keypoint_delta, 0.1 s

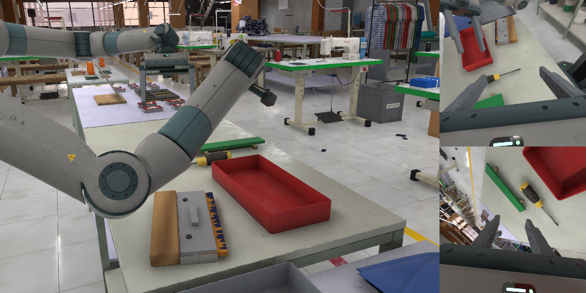R -10 234 976, -21 58 79, -59 56 -58, 62. L -152 216 1096, 9 64 -76, -99 0 -12, 128. Base. Camera 389, -1 31 95, 100 2 0

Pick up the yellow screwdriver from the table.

R496481592450567454519551406 L500500500 B500500500
